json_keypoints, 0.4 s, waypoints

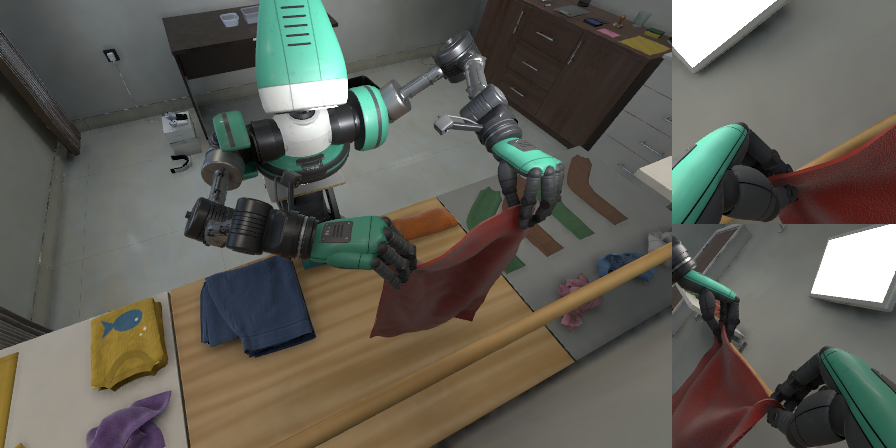R 645 -16 1335, 34 62 -70, 35 61 71, 1, tips 18 39 124, 23 57 127, 5 53 126, -12 47 121, -28 49 110. L 643 211 1333, 66 -13 -74, -75 -2 -66, 0, tips 15 -40 125, 21 -51 126, 3 -48 126, -12 -47 122, -28 -49 109. Base. Camera 834 -192 1738, -57 22 -80, 35 94 1
{"right": {"points": [604.8, -91.0, 1419.3, 641.7, -22.3, 1327.5, 648.9, -9.7, 1342.1], "thumb": [18.3, 39.4, 124.0], "index": [22.8, 56.9, 127.4], "middle": [4.6, 53.2, 126.0], "ring": [-12.3, 47.2, 121.3], "little": [-28.0, 48.8, 109.6]}, "left": {"points": [564.3, 226.5, 1422.0, 636.0, 211.2, 1326.4, 651.0, 211.7, 1339.6], "thumb": [14.6, -39.6, 124.7], "index": [21.2, -51.0, 125.9], "middle": [2.9, -48.1, 125.7], "ring": [-12.1, -47.2, 122.0], "little": [-27.7, -48.8, 109.4]}, "base": [0.0, 0.0, 0.000]}

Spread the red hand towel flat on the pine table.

{"right": {"points": [605.4, -88.7, 1416.2, 644.0, -21.1, 1324.2, 651.1, -8.9, 1338.4], "thumb": [19.7, 72.8, 106.2], "index": [18.6, 30.7, 115.9], "middle": [4.8, 41.6, 119.9], "little": [-27.9, 48.7, 109.6]}, "left": {"points": [564.8, 225.7, 1422.0, 637.7, 213.8, 1326.9, 652.5, 214.0, 1340.3], "thumb": [19.8, -76.4, 105.8], "index": [19.2, -30.2, 115.9], "middle": [4.7, -36.7, 119.6], "ring": [-12.1, -47.1, 122.0]}}
